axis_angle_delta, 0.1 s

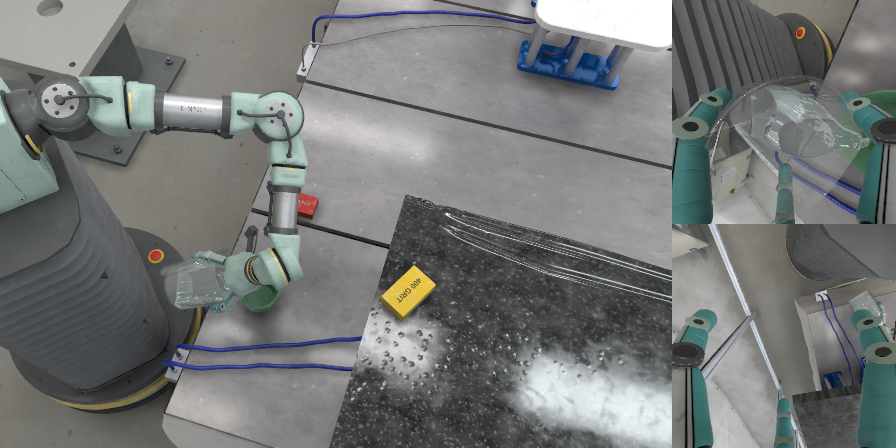R 414 -89 630, 0 0 -100, 0 100 0, 142, tips 0 -82 147, 71 41 147, -71 41 147. L 281 332 125, -47 -48 -74, -15 87 -47, 117, tips 0 69 147, 61 -31 150, -54 -29 148. Camera 830 310 1306, -41 24 -88, 48 88 2

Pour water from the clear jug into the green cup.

right position: 0.0 0.0 0.0; rotation: 0.75 -0.63 0.20 0.1
left position: 0.1 0.2 0.3; rotation: -0.89 0.46 0.00 3.7; gripper: 10.2; thumb: -0.2 -3.4 0.1; index: -1.2 1.1 0.2; middle: 4.0 3.7 -1.2
